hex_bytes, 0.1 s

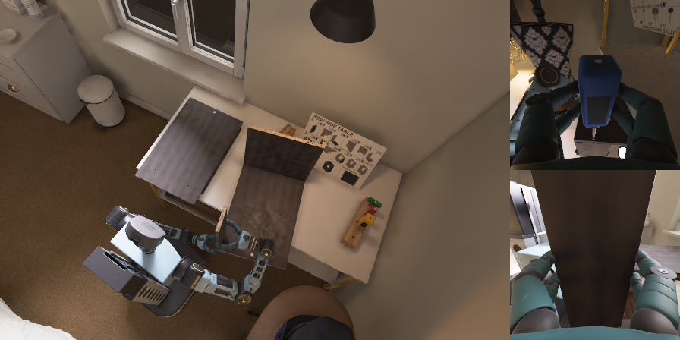R -26 1541 351, -95 0 30, 30 0 95, 103, tips 19 -59 131, 19 60 132, -19 60 132, -19 -59 131. L -41 1882 355, 92 -26 -30, 32 3 95, 34, tips 19 27 131, 19 -24 129, -19 -24 129, -19 27 132. Base. Camera 2448, 7 91 40, 100 -8 0

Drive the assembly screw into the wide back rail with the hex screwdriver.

80080080080080080036B800800800800800800800800800800800800800800800800800800D3C800800800800800800800800800800800800800800800
